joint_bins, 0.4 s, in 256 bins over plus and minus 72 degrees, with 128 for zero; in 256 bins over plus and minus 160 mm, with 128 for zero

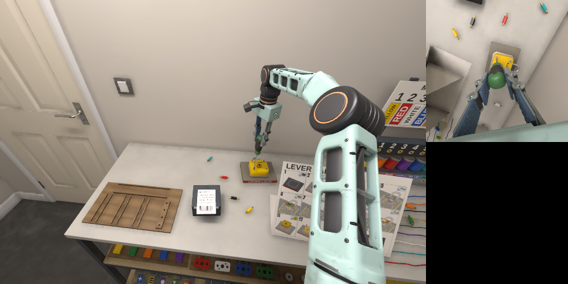R joints 14 56 38 55 -31 77 -110, 678 26 252, 0 0 -100, 80 60 0, 31. Torso joints 446. Base. Camera 5 146 773, 77 10 -63, 13 -99 0

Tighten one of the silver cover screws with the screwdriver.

123 126 116 128 138 125 184 0 128 128 128 128
